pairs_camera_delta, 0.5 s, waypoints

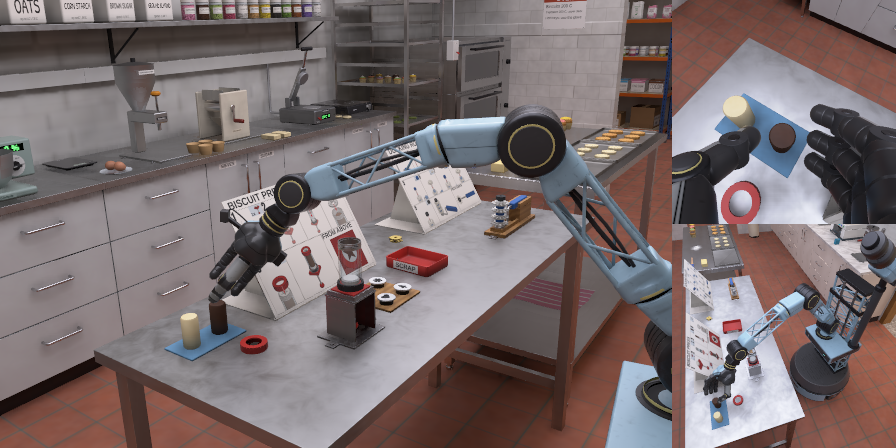R -247 135 1397, -62 72 32, 13 -30 94, 50, tips 0 -38 176, 30 36 178, 0 36 178, -30 36 178. Base. Camera 661, -3 -95 -30

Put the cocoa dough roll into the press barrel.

position x=-5 y=+28 z=+9 rotation rx=+0.0 ry=+0.0 rz=+0.0 grip=-5 thumb thumb_x=+0 thumb_y=+2 thumb_z=+0 index index_x=+0 index_y=-3 index_z=+0 middle middle_x=+0 middle_y=-1 middle_z=+0 ring ring_x=+0 ring_y=-3 ring_z=-1 | base forward=+0 left=+0 turn_left=+0.0
